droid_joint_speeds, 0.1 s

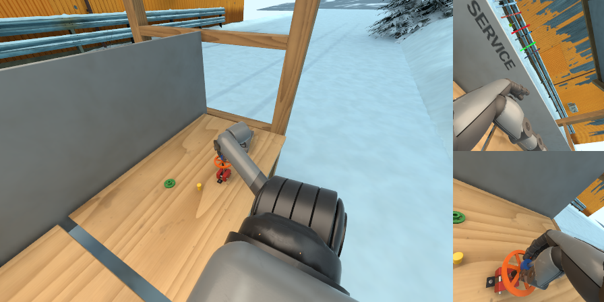R joints -12 26 33 108 22 -74 13, 397 -611 143, 0 1 -100, 80 -60 0, 19, tips 17 29 124, 25 63 124, 6 65 125, -13 40 59. L joints 10 61 35 121 98 -59 98, 532 320 629, 31 -95 10, -92 -27 30, 96, tips 17 13 122, 29 -106 123, 6 -107 125, -18 -107 121. Torso joints 782. Base. Head -62 41. Camera 89 -74 706, 36 -67 -65, -88 -47 0

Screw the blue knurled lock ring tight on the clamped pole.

[0.59, -0.35, -0.21, -0.34, -1.69, -0.73, 1.83, 0.96, 0.000, 0.000, 0.000, 0.000, 0.000, 0.000, 0.000, 0.000, 0.000, 0.000, 0.000, 0.000, 0.00, 0.01, -0.01, 0.01, -0.01, 0.01, 0.01, 0.00, 0.000, 0.000, 0.000, 0.000, 0.000, 0.000, 0.000, 0.000, 0.000, 0.000, 0.000, 0.000, 0.000, 0.000, 0.000, 0.00, 0.00, 0.00]
